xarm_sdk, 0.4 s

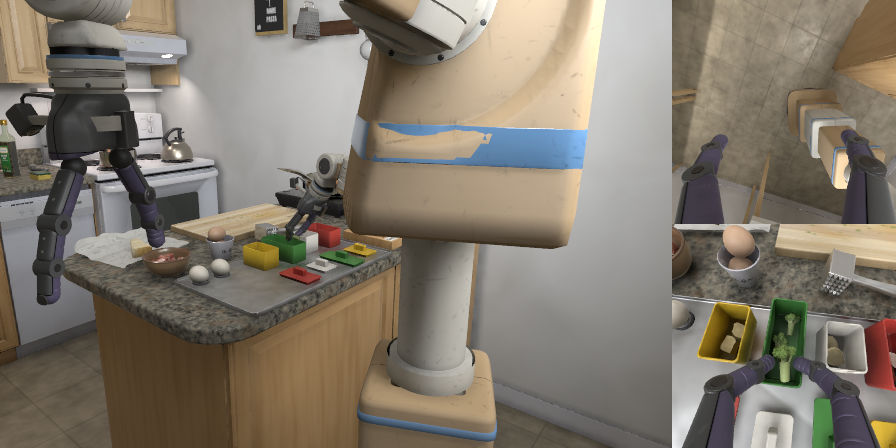R 398 -571 988, 51 -18 -84, -34 -94 0, 20, tips 0 -19 146, 0 18 147. L 294 285 1221, 0 0 -100, 0 -100 0, 126, tips 0 75 146, 0 -74 147. Base. Camera -10 661 1376, 22 -94 -27, -97 -23 1
right.set_servo_cartesian([398.1, -571.5, 987.9, 179.9, -32.9, -19.7])
right.set_gripper_position(136)
right.move_thumb(0.0, -18.6, 146.3)
right.move_index(0.0, 18.2, 146.5)
left.set_servo_cartesian([294.4, 285.1, 1221.4, 180.0, 0.1, 0.0])
left.set_gripper_position(850)
left.move_thumb(0.0, 74.6, 146.0)
left.move_index(0.0, -74.0, 146.6)
base.move(0.0, 0.0, 0.0)

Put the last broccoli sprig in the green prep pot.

right.set_servo_cartesian([419.5, -545.6, 1003.2, 179.8, -33.1, -21.9])
right.set_gripper_position(334)
right.move_thumb(0.0, -33.7, 146.0)
right.move_index(0.0, 33.2, 146.5)
left.set_servo_cartesian([294.4, 284.8, 1221.5, 179.9, 0.1, 0.0])
base.move(0.1, 0.1, 0.0)
